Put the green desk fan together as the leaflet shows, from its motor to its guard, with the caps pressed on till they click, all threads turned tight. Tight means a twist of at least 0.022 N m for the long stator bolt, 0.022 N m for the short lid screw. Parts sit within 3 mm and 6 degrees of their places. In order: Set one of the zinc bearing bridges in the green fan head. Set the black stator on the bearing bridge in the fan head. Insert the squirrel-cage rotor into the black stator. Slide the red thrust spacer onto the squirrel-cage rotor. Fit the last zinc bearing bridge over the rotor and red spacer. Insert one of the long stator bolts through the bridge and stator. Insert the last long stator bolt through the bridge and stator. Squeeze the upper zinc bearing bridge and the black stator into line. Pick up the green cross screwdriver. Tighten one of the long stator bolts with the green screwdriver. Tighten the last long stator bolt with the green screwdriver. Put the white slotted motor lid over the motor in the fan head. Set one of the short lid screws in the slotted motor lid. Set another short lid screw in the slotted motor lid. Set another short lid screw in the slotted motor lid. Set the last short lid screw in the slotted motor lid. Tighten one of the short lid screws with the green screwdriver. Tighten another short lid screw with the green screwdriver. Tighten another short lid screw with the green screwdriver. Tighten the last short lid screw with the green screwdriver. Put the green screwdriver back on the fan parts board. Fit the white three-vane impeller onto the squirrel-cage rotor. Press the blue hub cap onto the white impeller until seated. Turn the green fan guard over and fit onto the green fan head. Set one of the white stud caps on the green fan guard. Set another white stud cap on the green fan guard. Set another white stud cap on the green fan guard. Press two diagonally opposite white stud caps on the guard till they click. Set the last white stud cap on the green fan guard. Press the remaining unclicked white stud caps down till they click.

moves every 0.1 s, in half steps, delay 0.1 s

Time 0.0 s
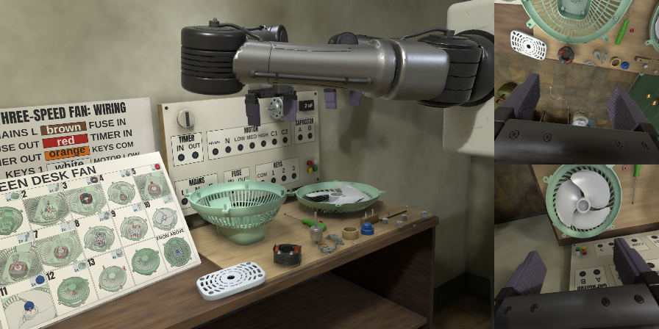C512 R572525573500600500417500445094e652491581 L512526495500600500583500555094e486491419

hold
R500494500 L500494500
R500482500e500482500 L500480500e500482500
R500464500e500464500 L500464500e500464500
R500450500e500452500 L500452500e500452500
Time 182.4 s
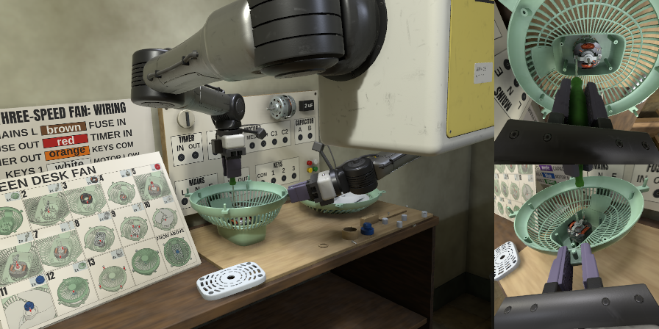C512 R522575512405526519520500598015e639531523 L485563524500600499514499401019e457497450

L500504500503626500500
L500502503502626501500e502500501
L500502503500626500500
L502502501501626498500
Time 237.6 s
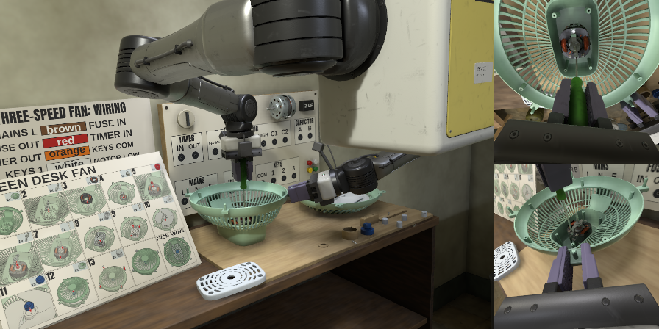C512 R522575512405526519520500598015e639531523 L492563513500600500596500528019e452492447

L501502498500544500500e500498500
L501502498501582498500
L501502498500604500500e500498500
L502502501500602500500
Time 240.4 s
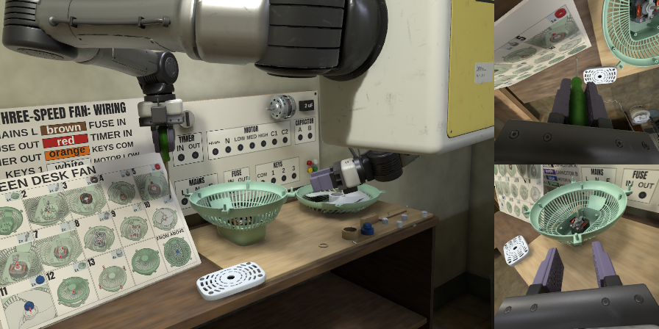C512 R536567509405526519520500598051e652522521 L449537485500600500600500508019e426474409

R500500500500500500538
hold
hold
hold
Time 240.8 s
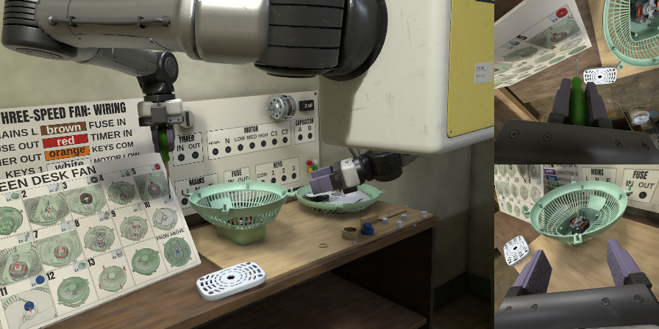C512 R536567509406526519520500598087e652522521 L449537485500600500600500508019e426474409

hold
hold
R481490482500498490500
R462482465502494478500
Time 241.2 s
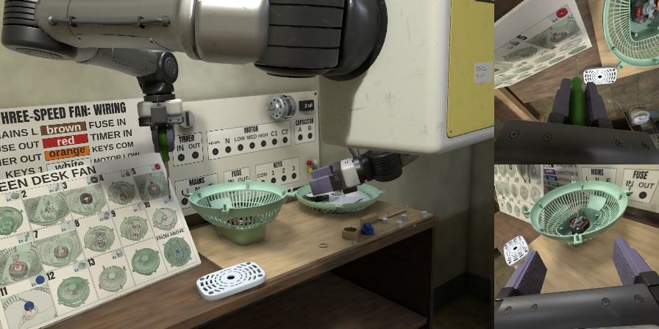C512 R536567508406527519520500598093e650522522 L449537485500600500600500508019e426474409

R449484455504490470500 L497498500
R451494456504488465500
R453502453504486462500e396478551
R456508452504486462500
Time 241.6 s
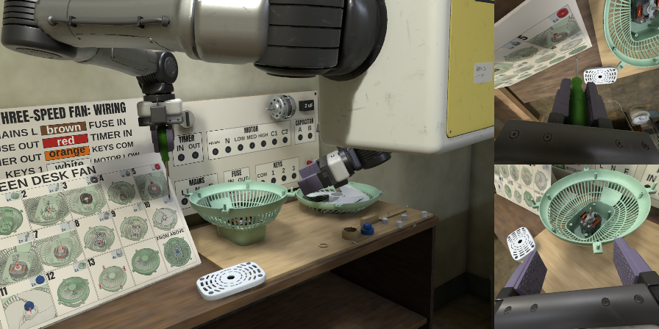C512 R526564499413547514512494599093e633519531 L449537485500600500600500508019e426474409

R464520461504488470500
R475530473502490478500
R490524487
hold
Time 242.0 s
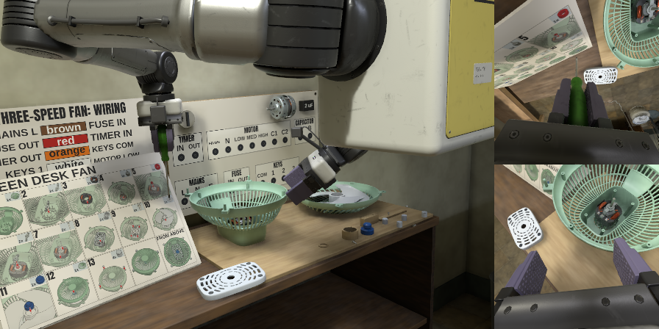C512 R519569492422562508502490599093e618518535 L449537485500600500600500508019e426474409

hold
hold
hold
R497498498
R489496494498498503500
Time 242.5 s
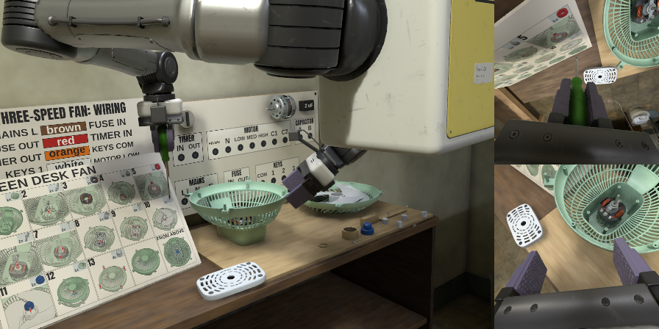C512 R519569492422563508502490599093e618518535 L449537485500600500600500508019e426474409

R479492488494496511500e487502500
R466486481490494515500e482504501
R456480475487490520500e474506500
R448476466483486525500e470510499
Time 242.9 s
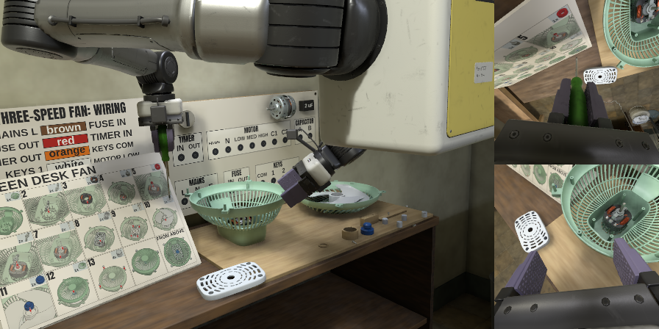C512 R514567489418556502500495600093e614519535 L449537485500600500600500508019e426474409

R445472457480482528500e466512498
R444470445478476528500e460514496
R444468435476470527500e454516494
R449468426476464524500e449518493
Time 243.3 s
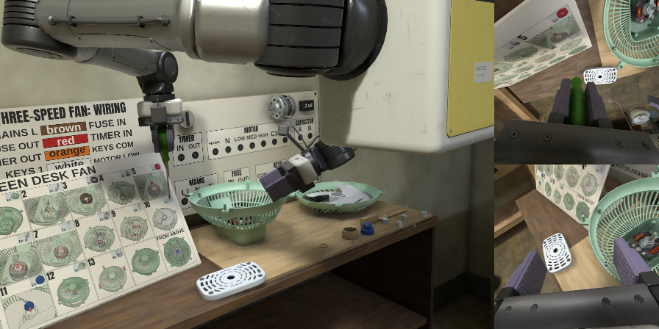C512 R502561479409538482484509598093e606522535 L449537485500600500600500508019e426474409

R456472417475460521500e443518491
R465478409476454514500e440518488
R476488405479448507500e438516484
R486500405486444499500
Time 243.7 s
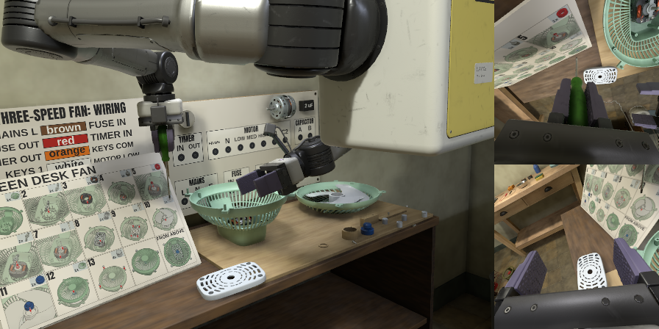C512 R494556461416521450454521586093e593526532 L449537485500600500600500508019e426474409

R495516407493442489500e433518478
R501530414501442480500e430516475
R508544425511446473500e430512475
R510556442522452466500e431512471
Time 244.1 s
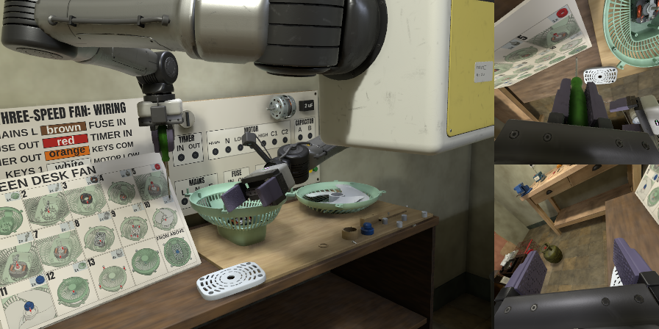C512 R493560442446525420426530560093e579529527 L449537485500600500600500508019e426474409

R511566457531458461500e432510469
R507570475538466459500e433508465
R501572493546476458500e436506465
R495570509552488460500e439504462
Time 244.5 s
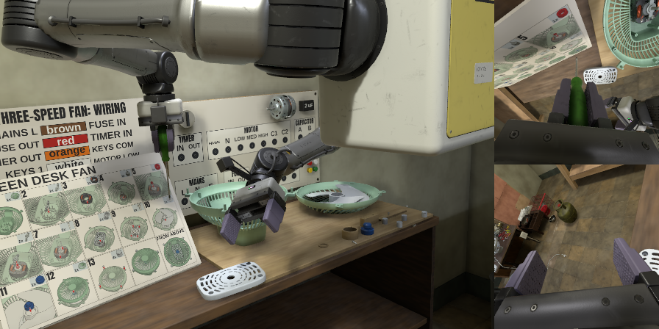C512 R495574434480555419421540546093e565532520 L449536485500600500600500508019e426474409

R488564521557498461500e443504463
R482554532559504465500e446502462
R477544538559510470500e449500462
R475532544557516476500e455498464
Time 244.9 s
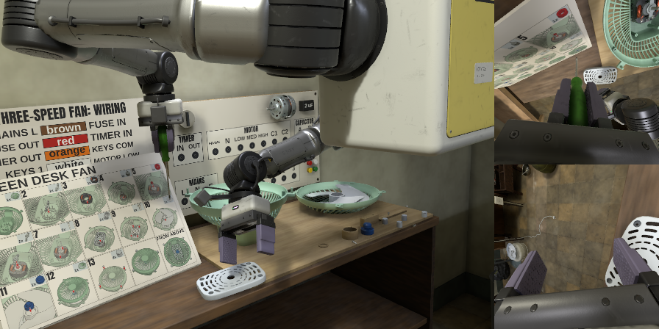C512 R492586439500585447431538561093e554532512 L449537485500600500600500508019e426474409

R475522544555520482500e460500466
R475512541551522487500e465500467
R476504537546522490500e468498470
R480500532538520494500e474498475
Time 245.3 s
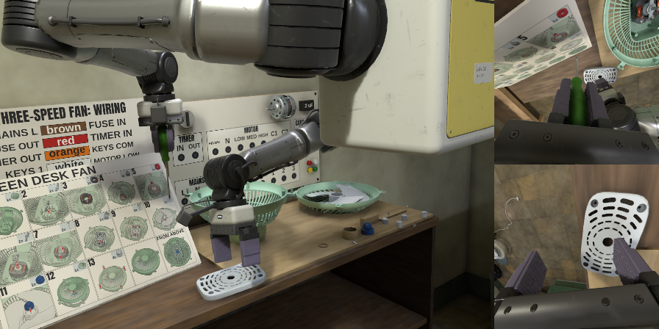C512 R486590448507598482446519582093e546532505 L449537485500600500600500508019e426474409

R483498528531518496500e479500478
R487496520525514497500e484500482
R492496514518510499500e487498487
R494496508510506500500e493500492
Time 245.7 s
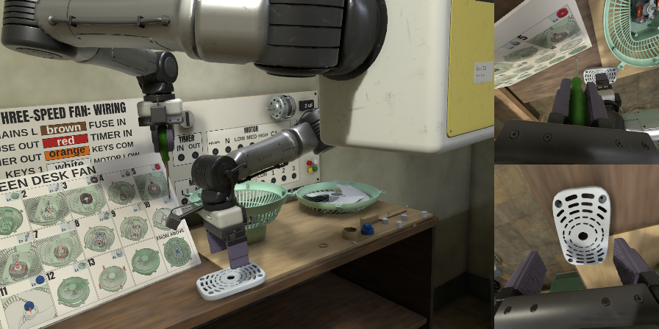C512 R483590453509600503456501590093e543532501 L449537485500600500600500508019e426474409

R498498506506504499500
hold
hold
R503530500500500503500
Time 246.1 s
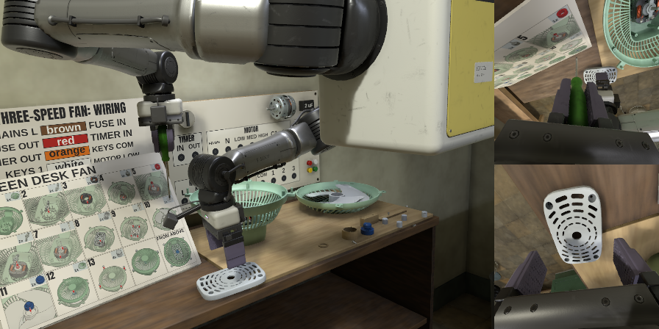C512 R483590454509599506459498591093e543532501 L449537485500600500600500508019e426474409

R506560502502502507500
R508570503
R505558504502502504500
R502534501
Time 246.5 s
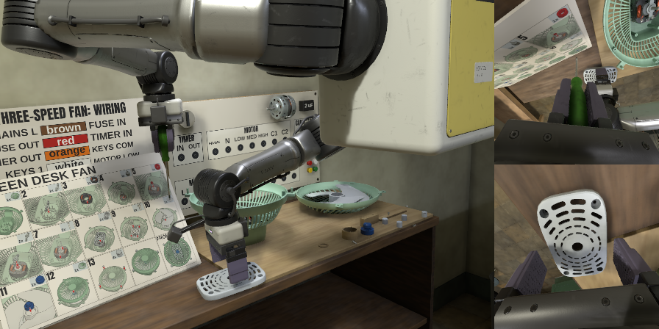C512 R484601455506600507460496592093e545537499 L449537485500600500600500508019e426474409

R500512500
R500502500
R500500500500500500494
hold
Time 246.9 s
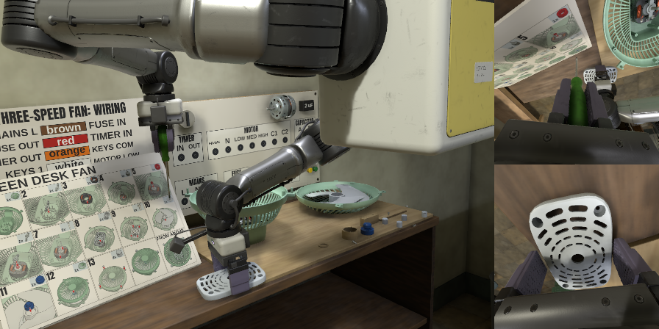C512 R484604455505600508460495592093e545538498 L449537485500600500600500508019e426474409

hold
hold
R500500500500500500494
hold
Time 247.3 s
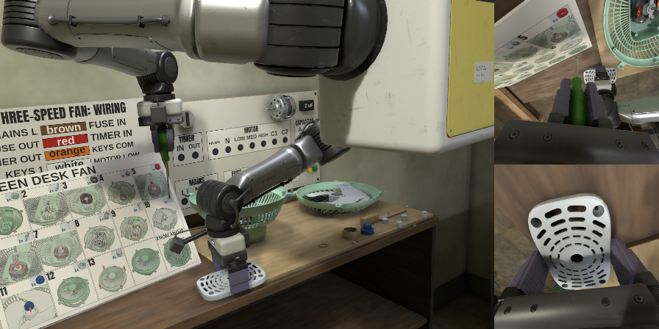C512 R484604455505600508460495592087e545538498 L449537485500600500600500508019e426474409

R500500500500500500494
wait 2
R505470504499504502500
R512436507499508502500
R523410516498514503500
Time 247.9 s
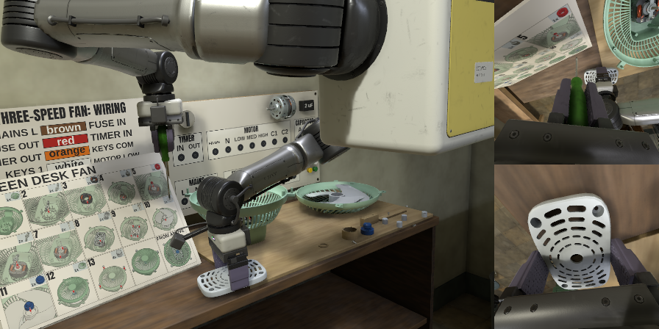C512 R485597455504600507463495593086e546536501 L449537485500600500600500508019e426474409

R532400518496520505500
R538396520495524503500
R537396521495526503500
R534398532495528503500
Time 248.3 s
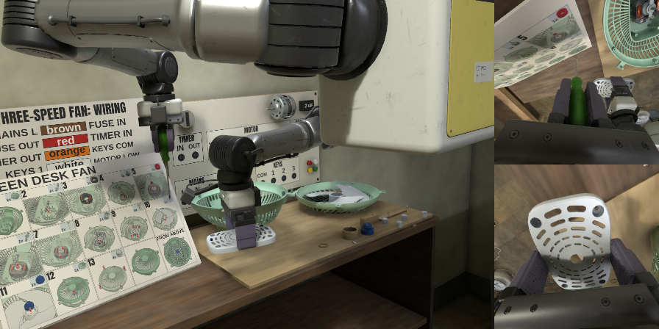C512 R492576459502600503478497598086e552529512 L449537485500600500600500508019e426474409

R529404544495532503500
R518426570496550502500
R505452593497568500500
R494476607500574500500
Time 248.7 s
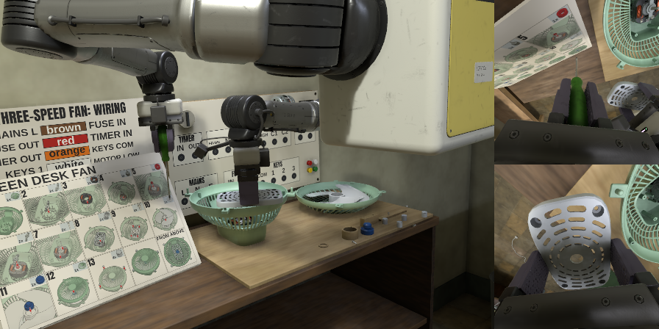C512 R496560473500600500513500599086e561524522 L449537485500600500600500508019e426474409

R489492611500572500500
R485500613500570500500
R483502614500570500500
R485510613502572501500
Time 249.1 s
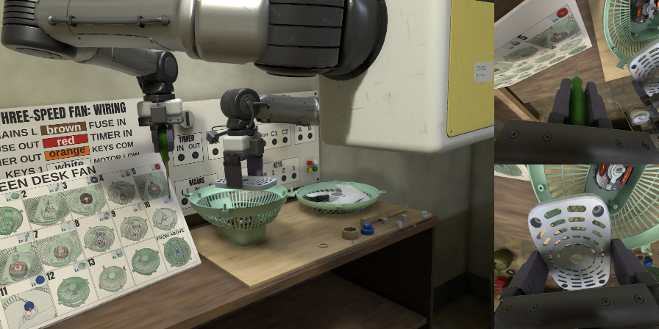C512 R493559497500600499561500579086e569523526 L449537485500600500600500508019e426474409

R482524606502568501500
R483554586500544500500
R482578562
R486580537
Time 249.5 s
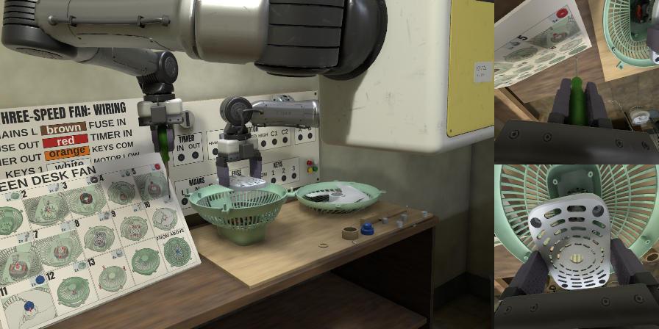C512 R490569515500600499584500555086e571525526 L449537485500600500600500508019e426474409

R491564521
R494538511
R496518505
hold
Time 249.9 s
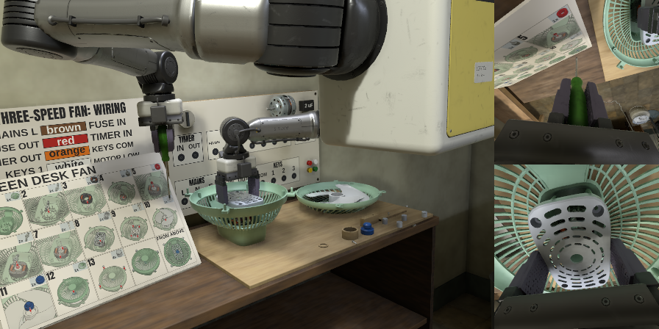C512 R488578519500600499583501555086e570528524 L449537485500600500600500508019e426474409

R500502500
hold
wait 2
R500516500
R500534500503502500500
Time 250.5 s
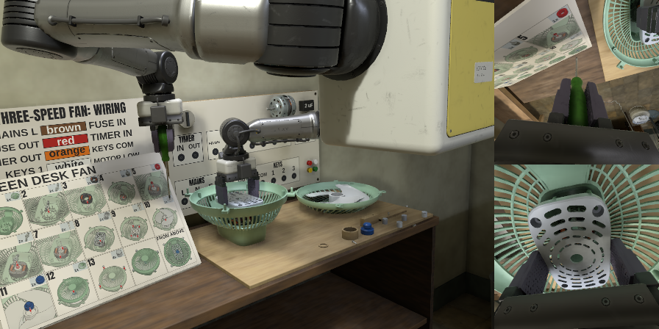C512 R488580519500600500583500556086e570529524 L449537485500600500600500508019e426474409

R500542500
R498538499
R499524502
R500510500
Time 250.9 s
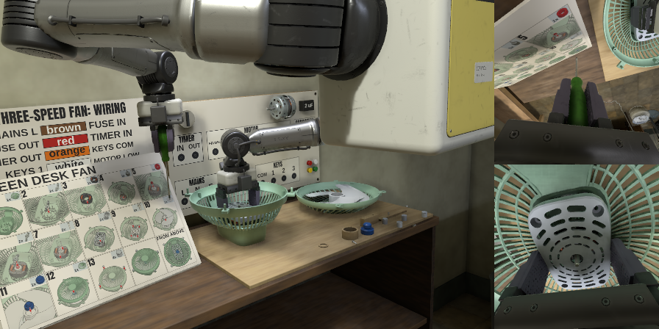C512 R488587519500600501584500555086e569532522 L449537485500600500600500508019e426474409

R500502500
hold
hold
R501502498502500501500
R501504498
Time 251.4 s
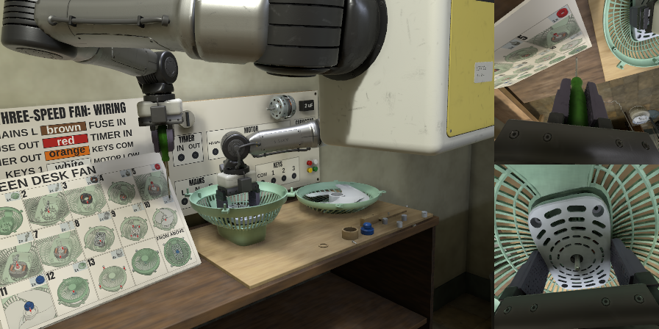C512 R488588519500600501584500555086e569532522 L449537485500600500600500508019e426474409

hold
R501500498499500502500
hold
hold
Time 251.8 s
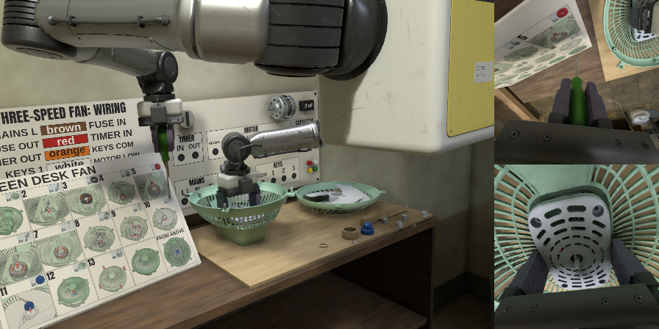C512 R488588518499600501584501555086e570532522 L449537485500600500600500508019e426474409

R500506500
R499512502
R500510500
R500506500
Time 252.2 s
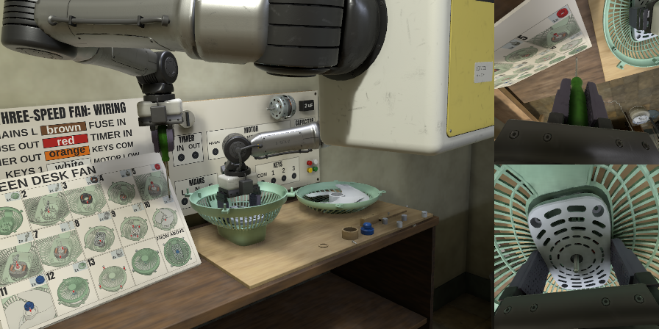C512 R488589518498600501584501555087e570533522 L449537485500600500600500508019e426474409

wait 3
R503506500
R502506501
hold
hold
R500506500
R500506500501502498500
R498506499
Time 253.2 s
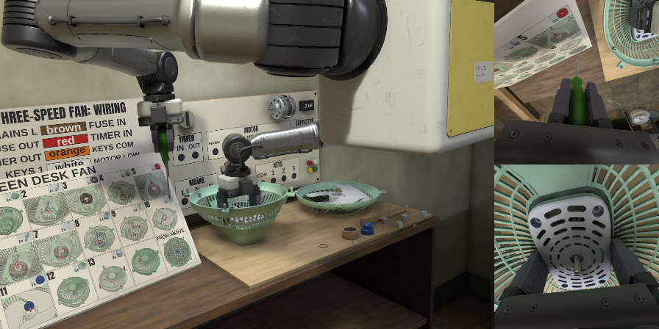C512 R488589518498600501584501555086e570532521 L449537485500600500600500508019e426474409

hold
R500506497500500500500
R500504497502498501500
R501504496
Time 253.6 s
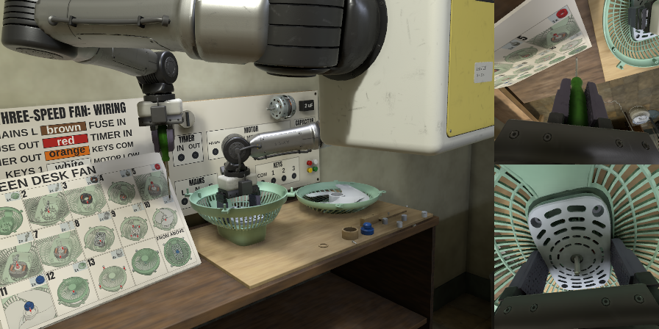C512 R488589518499600501584500555087e570533521 L449537485500600500600500508019e426474409

R502504497
R502504497500502500500
R504504498
R504504498500502500500
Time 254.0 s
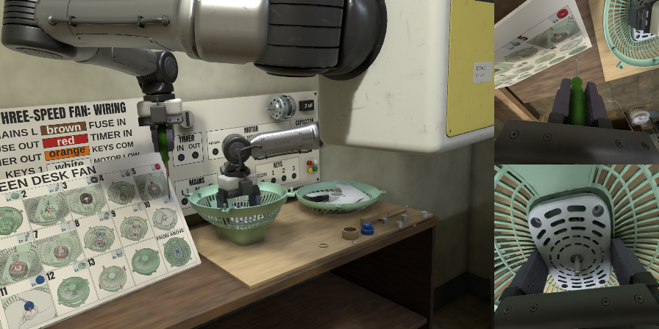C512 R488589518499600501584501555086e570533521 L449536485500600500600500508019e426474409

R501504498
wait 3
R501504498500500500510
hold
hold
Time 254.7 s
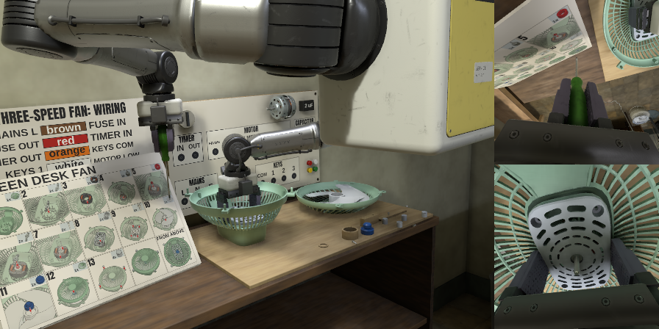C512 R488589518499600501584501554090e570533521 L449537485500600500600500508019e426474409

hold
hold
hold
hold
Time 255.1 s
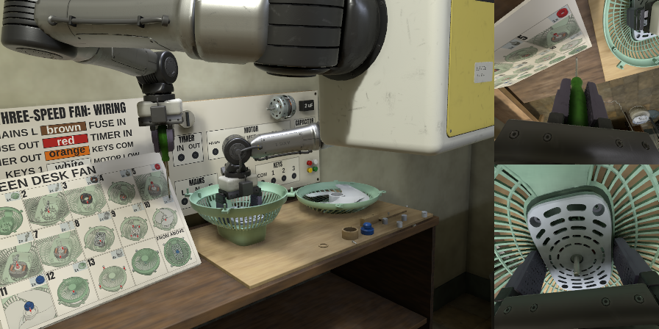C512 R488590518499600501584501554094e570533521 L449537485500600500600500508019e426474409

hold
R500494500
R500482500
R499466502
R499454502
R500448500
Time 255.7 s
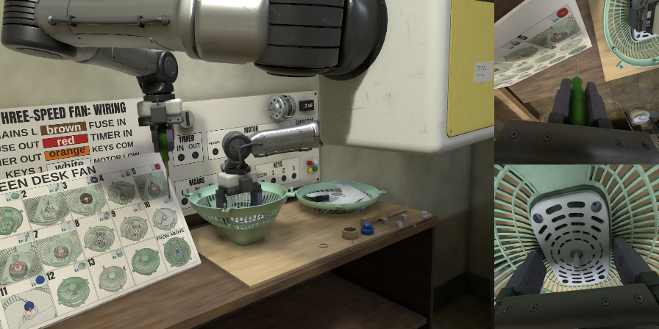C512 R488585518499600501584501554094e570530523 L449537485500600500600500508019e426474409

R500448500
R500462500
R500480500
R500494500
